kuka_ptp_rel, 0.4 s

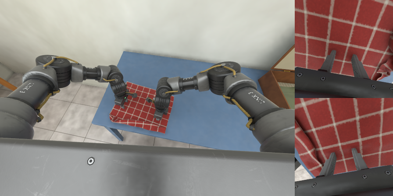R joints 68 5 -114 87 -63 -21 98, 413 -59 15, 0 0 -100, 96 -29 0, 43. L joints 69 20 -110 81 -60 -16 43, 487 182 13, 0 0 -100, -96 30 0, 43. Torso joints 836. Base. Head 3 60. Camera 117 4 755, 50 3 -87, 5 -100 0

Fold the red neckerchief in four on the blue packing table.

R: PTP_REL {A1 -0.48, A2 -0.18, A3 -0.21, A4 -1.06, A5 0.52, A6 0.10, A7 -0.83}
R: GRIP(38.8)
L: PTP_REL {A1 -0.26, A2 -0.19, A3 -0.06, A4 -0.74, A5 0.29, A6 0.17, A7 -0.50}
L: GRIP(38.8)
